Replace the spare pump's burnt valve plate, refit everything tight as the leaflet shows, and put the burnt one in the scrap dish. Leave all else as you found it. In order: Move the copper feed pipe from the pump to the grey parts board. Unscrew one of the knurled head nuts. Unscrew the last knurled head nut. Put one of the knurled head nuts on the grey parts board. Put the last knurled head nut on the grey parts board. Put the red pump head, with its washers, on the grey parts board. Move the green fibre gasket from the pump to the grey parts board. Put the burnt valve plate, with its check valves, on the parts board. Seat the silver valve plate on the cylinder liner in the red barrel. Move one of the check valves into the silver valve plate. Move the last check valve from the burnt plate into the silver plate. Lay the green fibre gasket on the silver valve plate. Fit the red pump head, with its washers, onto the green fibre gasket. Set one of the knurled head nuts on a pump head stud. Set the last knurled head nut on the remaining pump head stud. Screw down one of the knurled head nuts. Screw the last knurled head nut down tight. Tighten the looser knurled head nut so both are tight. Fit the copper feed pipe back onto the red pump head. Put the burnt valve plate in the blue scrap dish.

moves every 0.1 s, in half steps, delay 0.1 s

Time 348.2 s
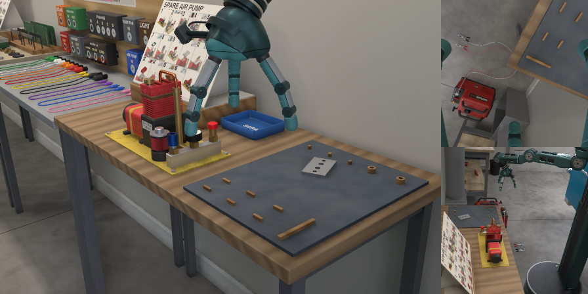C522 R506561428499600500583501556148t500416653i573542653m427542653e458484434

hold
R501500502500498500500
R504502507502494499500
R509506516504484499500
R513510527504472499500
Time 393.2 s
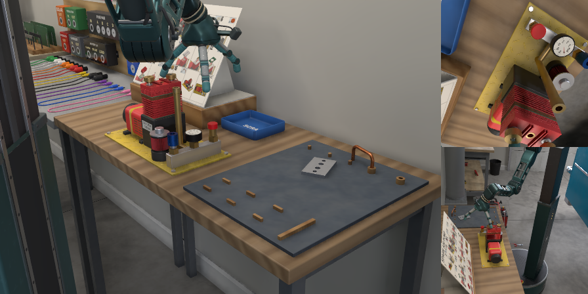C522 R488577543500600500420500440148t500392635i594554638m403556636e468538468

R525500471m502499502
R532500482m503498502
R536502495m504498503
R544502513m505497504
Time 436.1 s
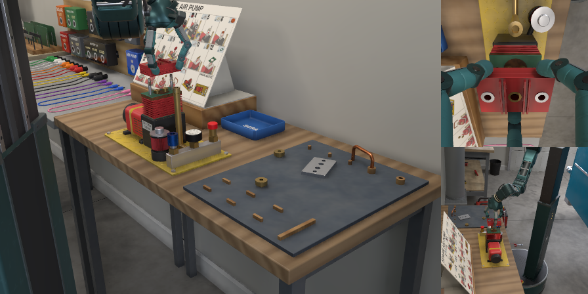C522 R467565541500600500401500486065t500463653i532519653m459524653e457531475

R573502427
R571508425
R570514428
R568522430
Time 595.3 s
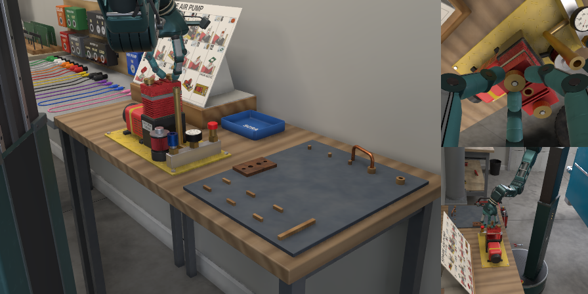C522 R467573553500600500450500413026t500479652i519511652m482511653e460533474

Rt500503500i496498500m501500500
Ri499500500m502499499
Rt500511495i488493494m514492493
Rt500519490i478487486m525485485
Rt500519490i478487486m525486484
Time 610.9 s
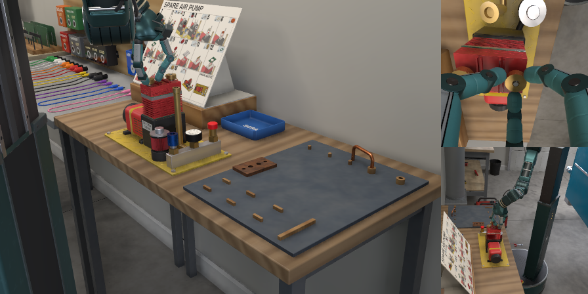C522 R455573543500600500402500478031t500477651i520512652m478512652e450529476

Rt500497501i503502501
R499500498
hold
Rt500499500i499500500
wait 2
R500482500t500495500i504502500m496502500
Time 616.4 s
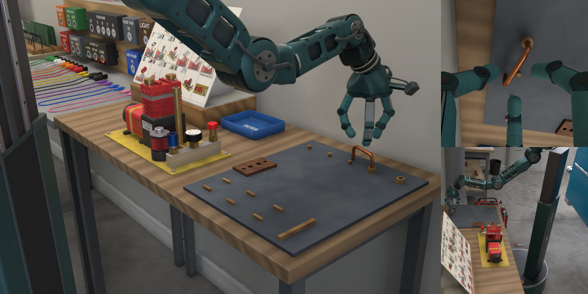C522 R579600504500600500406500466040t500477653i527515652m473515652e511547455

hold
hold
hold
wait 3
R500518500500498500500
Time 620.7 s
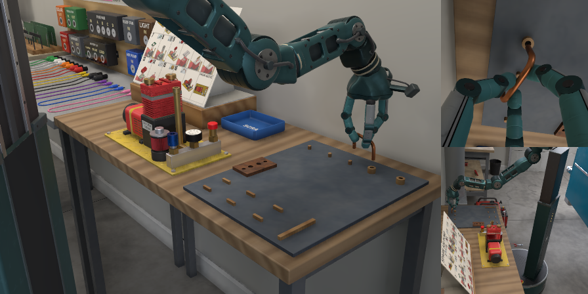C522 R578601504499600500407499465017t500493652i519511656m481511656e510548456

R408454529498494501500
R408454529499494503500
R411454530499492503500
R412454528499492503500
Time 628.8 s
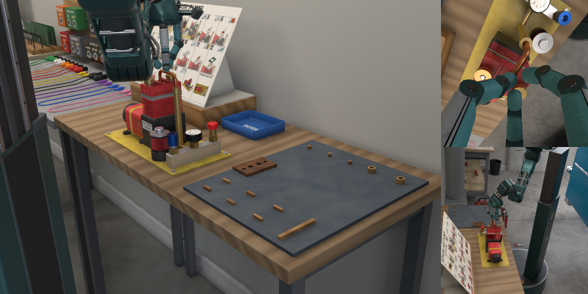C522 R466564541500600500422500438010t500495653i515509653m484509653e457547478

Ri495497500m505497500
Ri495497500m505497500
Ri495497500m505497500
Ri494497499m505497500
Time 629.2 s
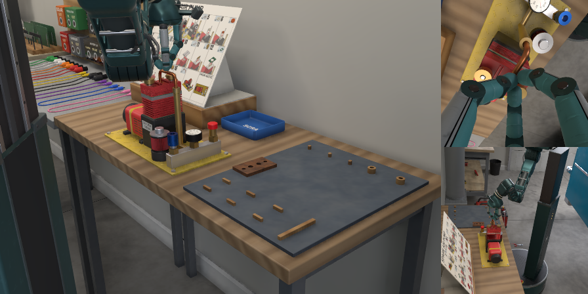C522 R466564541500600500422500438003t500495653i510506653m489506653e457547478

Ri494496499m506497500
Ri496498498m503498498
Rt500505498i493496496m506496496
Rt500505498
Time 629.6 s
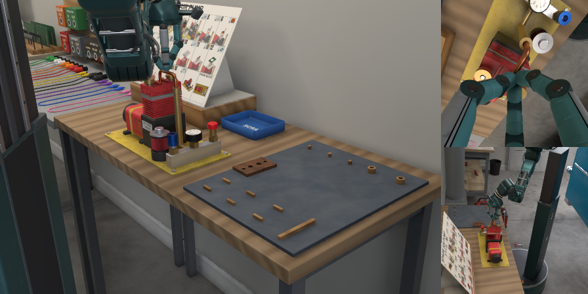C522 R466564541500600500422500438000t500495653i508505654m492505653e457547478

Ri493496496
R500502500
R500508500
R500510500t500504497
R500510500
R500514500i494497497
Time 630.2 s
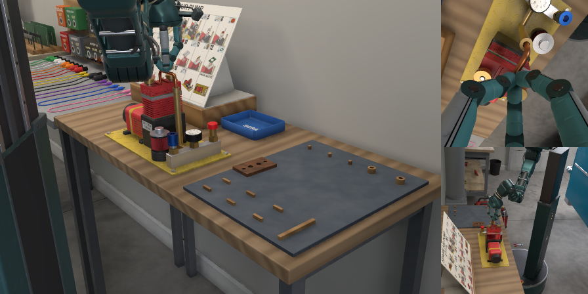C522 R466565541500600500421500438000t500494653i508504653m492505653e457548477

R500518500t500504498
R501522502
R501528502t500503498i496497498
R501528502
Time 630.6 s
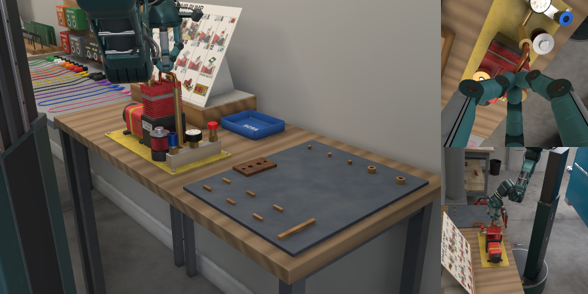C522 R466566540500600501422501438000t500494653i507504652m492505653e457548477

R501526504t500508497i492495496m508496496
hold
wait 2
R501520504
R501514504t500509496i491495495
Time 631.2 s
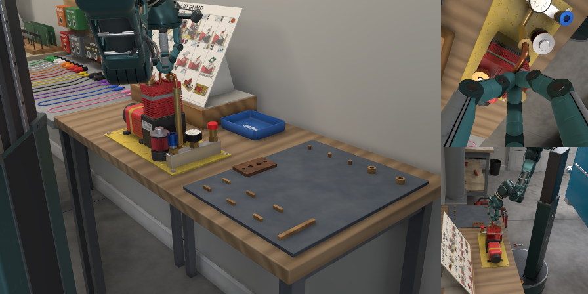C522 R465566540501600501421501438000t500494653i508504653m492504653e456548477

R503508503
R503504503
R503502503
hold
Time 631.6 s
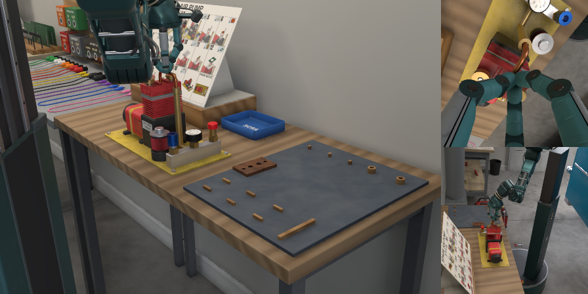C522 R465566540500600500421500438000t500494653i508504653m492504653e457548477

Rm508495495
hold
Rt500496499i506503500m493504499
Rt500488499i510506499m490506499
Rt500488500m490506499
Ri510506498m488507500
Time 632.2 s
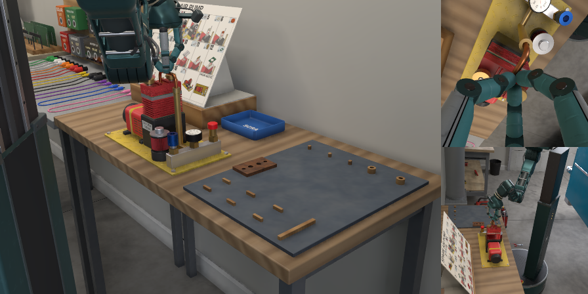C522 R466566541500600500421500438013t500487652i513508652m486508651e457548477

Ri512507500m487508501
Ri512507501
hold
hold
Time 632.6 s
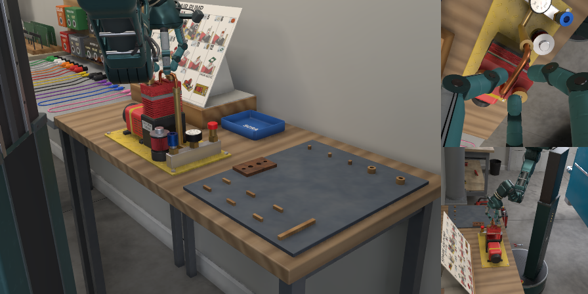C522 R466566541500600500421500438036t500482653i526515652m473516652e457548477

hold
hold
R503506501
R506512505
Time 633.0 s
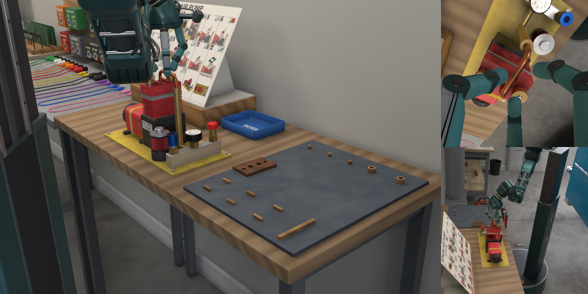C522 R466567541500600500422500438039t500482653i529517652m472516652e457548477

R503514503
R501512502
R500506500
hold
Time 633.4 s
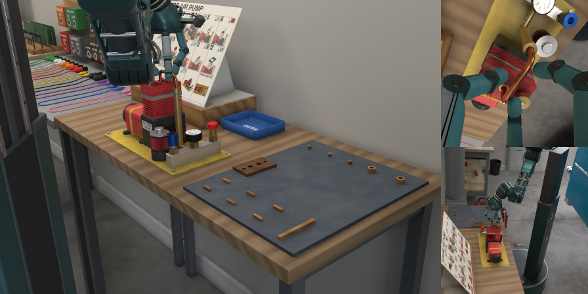C522 R466569541500600500422500438039t500482653i529517652m472516652e457549476

hold
Rt500510498i495497501m505497501
hold
Rt500511498i495497501m505497501
Rt500508498i495497501m505497501
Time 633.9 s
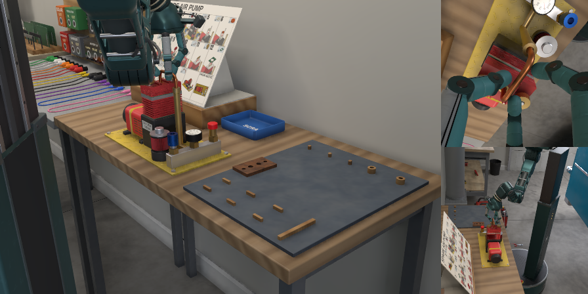C522 R467569541500600500422500438030t500490651i526515653m475515653e457549476

Rt500511497i494497501m505497501
Rt500512495i495497501m505497501
Rt500513495i495497501m505497501
Rt500515492i493496499m507496499
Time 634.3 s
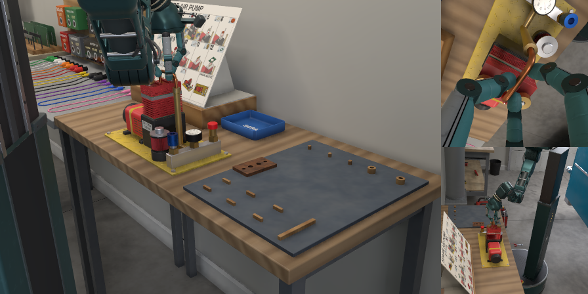C522 R467569541500600500421500438023t500494652i523513656m477513656e457549476

Rt500516490m507496499
Rt500517488
hold
hold
R497500497
R497496497
hold
R497494497
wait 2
R497496497
R497498497
R497500497
R497502497
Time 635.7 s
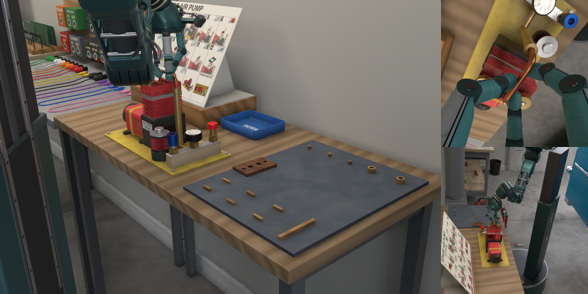C522 R467569541500600500421500438021t500495651i522513656m478513657e457549476

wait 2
Rt500492500i505503500m495503500
Rt500493499i507504500m493504500
Rt500493499i507504500m493504500
Rt500491500m496502500
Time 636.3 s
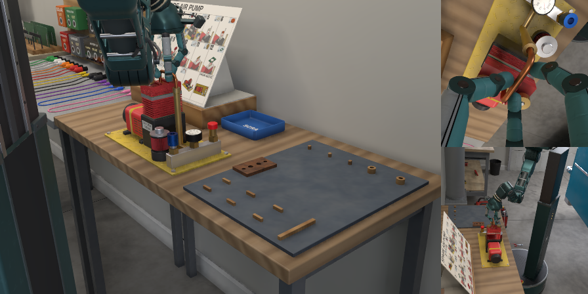C522 R466569541500600500422500438034t500488650i528516656m472516657e457549476

Rt500492502i501500498m499501498
Rt500496502i501500498m498501498
hold
Rt500501501i500500498m499500498
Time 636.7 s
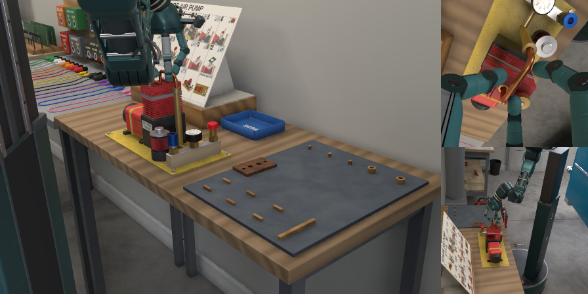C522 R466569541500600500422500438041t500482652i529517654m470517655e457549476

hold
Rm501499498
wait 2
R520490490500502500500t500488500i498499500m502499500
R541484477t500482500i503502500m497501500
R562490464500502500500t500479500i508504500m492504500
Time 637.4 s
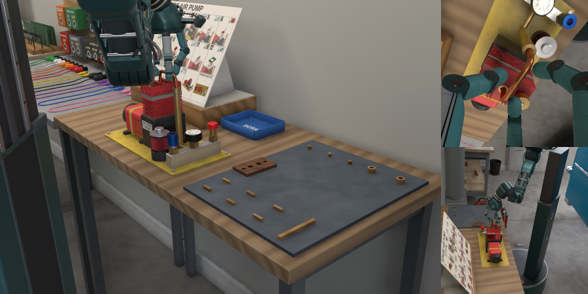C522 R469568540500600500421500439043t500476653i528516653m471517653e459550475

R579500456500504500500t500482500i512507500m488507499
R588510453m493504498
R592518452497504499500
R593530454497506499500m514492499
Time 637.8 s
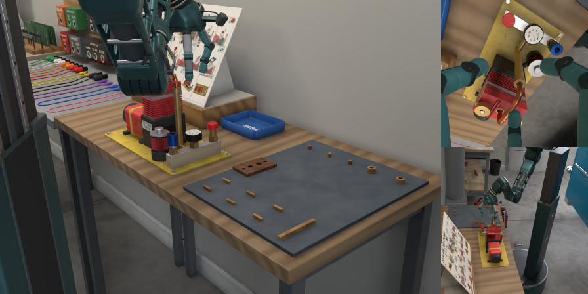C522 R483568530499600501421500439089t500455653i539522653m441534651e468555470

R592546459m527485501
R592564460499510496500m539477503
R585574469m533481501
R564572469497506497500m507496501
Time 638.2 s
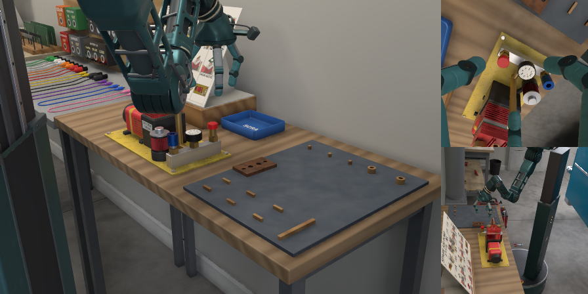C522 R501578521498600501419499442075t500454653i540523653m461523651e475562459

R551568467499504496500m497502502
R547566464
R552566467m496502501
R559570469500502500500m498501500
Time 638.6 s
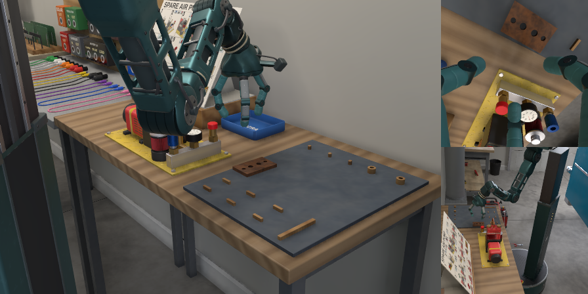C522 R513593514500600500418500443074t500454653i540523653m462522653e477567449

R557566469500504500500
R534540481
hold
hold
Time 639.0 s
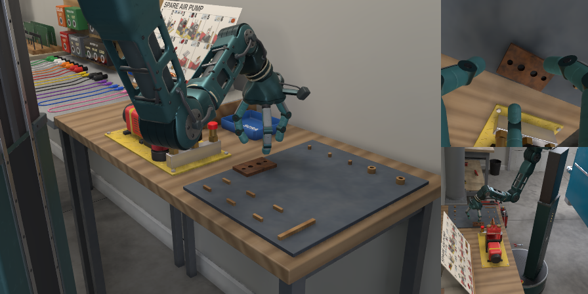C522 R522604509499600500417499445075t500454653i540523653m461523653e478568444

hold
Rt500511500i495497500m504497500
Rt500522500
hold
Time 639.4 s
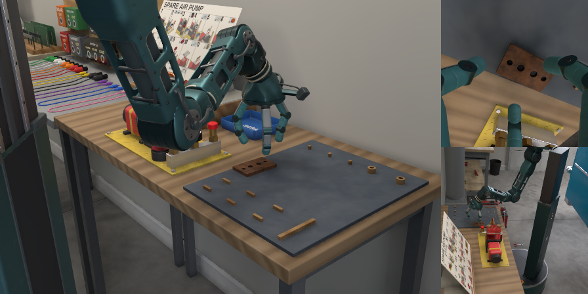C522 R522604509500600500417500445069t500460653i538522653m462522653e478568444

hold
hold
hold
Rt500501500
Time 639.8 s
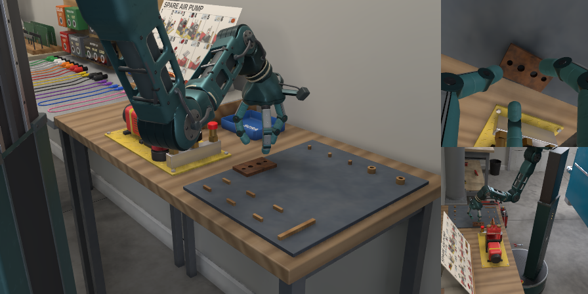C522 R522604509500600500417500445054t500476653i535520653m464521653e478568444

hold
hold
R500518500
R500536500
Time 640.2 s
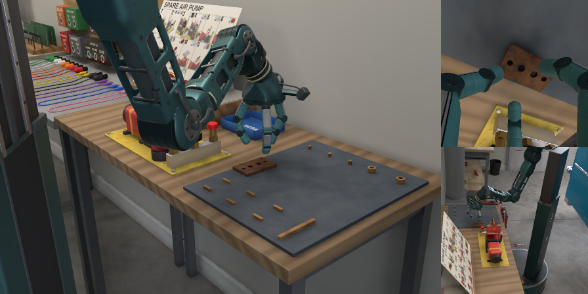C522 R522604509500600500417500445053t500477653i535520653m464521653e478568444

R500538500
R500530500
R499520498
R499514498
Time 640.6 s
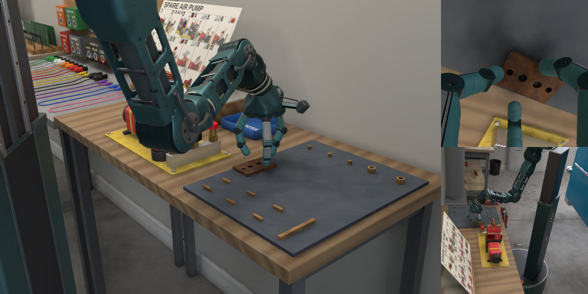C522 R522612509500600500417500445053t500477653i535520653m464521653e477569442

R500512500
R500512500
hold
hold
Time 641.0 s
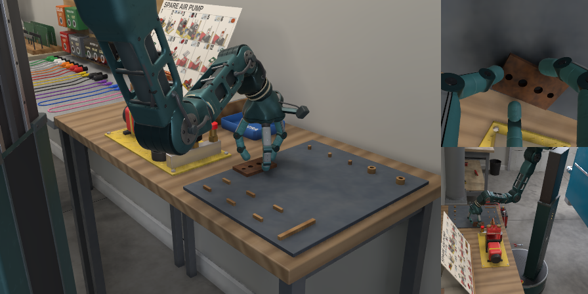C522 R522614509500600500417500445053t500477653i535520653m464521653e477569442

hold
R500500500i488493500m512493500
hold
Ri488493500m512493500
Ri487492498m513493499
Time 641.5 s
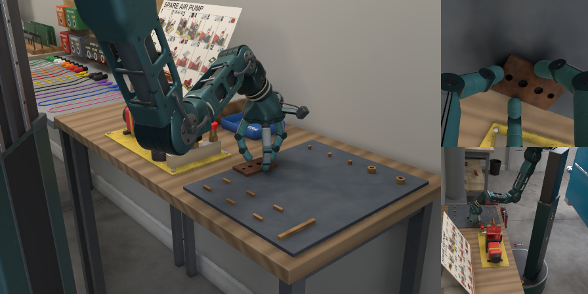C522 R522614509500600500417500445045t500477653i530517654m470517654e477569442

Ri485492497m514492498
Rm514492497
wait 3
R500502500
R500500500
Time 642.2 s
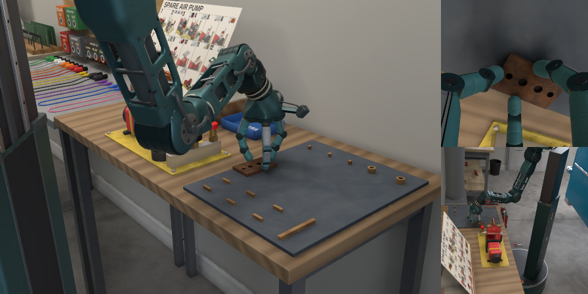C522 R522613509500600500417500445044t500477653i529517656m471517656e477569442

R500498500
R500496500
R500494500
R500492500
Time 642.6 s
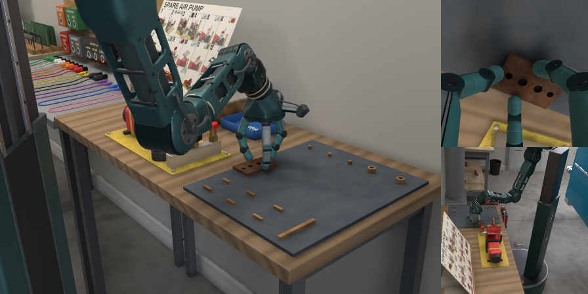C522 R522613509500600500417500445044t500477653i529517656m470517656e477569442

R500486500
R500482500
R500480500
R500480500
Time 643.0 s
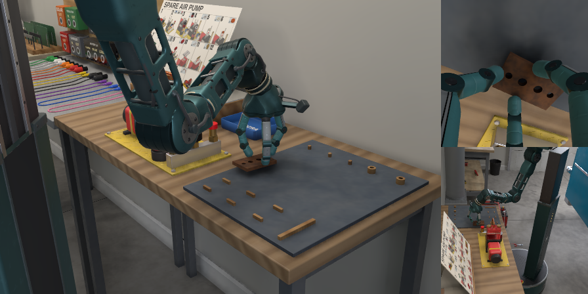C522 R522610509500600500417500445044t500477653i529517656m470517656e477569443

R500488500
R500494500
hold
hold
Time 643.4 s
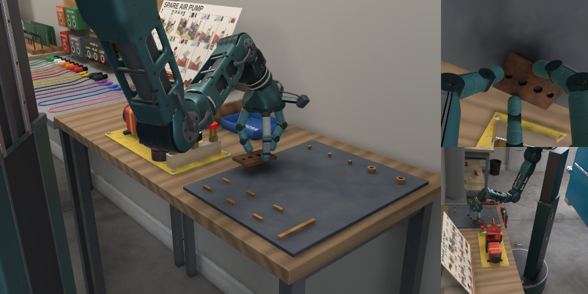C522 R522608509500600500417500445044t500477653i529517656m470517656e478569443

R499478503
R500454508
R501442525502496499500
R501440542501492497500
